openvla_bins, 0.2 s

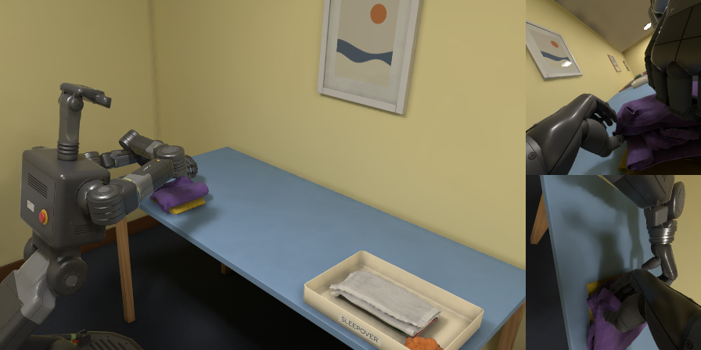R -442 46 2060, 33 94 2, 22 -10 97, 23, tips 15 28 124, 21 68 126, 4 64 125, -13 64 122, -28 67 110. L -325 10 2154, 47 87 -15, -69 47 56, 24, tips 15 -28 124, 21 -65 126, 4 -68 126, -12 -63 122, -28 -67 110. Base. Camera 1721, 3 -92 -40

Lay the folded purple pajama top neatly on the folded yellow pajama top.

127 128 128 129 126 129 72 128 128 128 128 126 128 128 128 128 128 129 128 129 130 127 127 128 129 128 128 128 72 128 127 128 128 128 128 128 128 128 128 126 128 128 127 128 128 128 128
